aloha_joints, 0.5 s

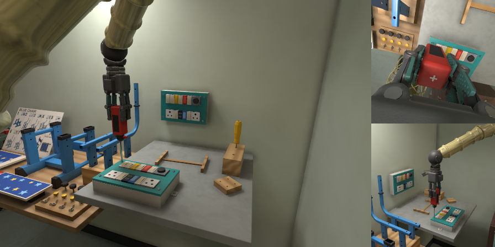R joints 144 22 50 114 -46 -65 54, 604 -10 236, 0 -2 -100, 17 -99 2, 42. Torso joints 583. Base. Camera 103 -576 394, 84 48 -25, 50 -87 3
[2.506, 0.378, 0.876, 1.982, -0.810, -1.140, 0.939, 0.37, 0.583, 0.000, 0.000, 0.000]

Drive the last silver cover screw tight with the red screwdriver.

[2.499, 0.377, 0.870, 1.988, -0.818, -1.128, 0.943, 0.30, 0.582, 0.000, 0.000, 0.000]
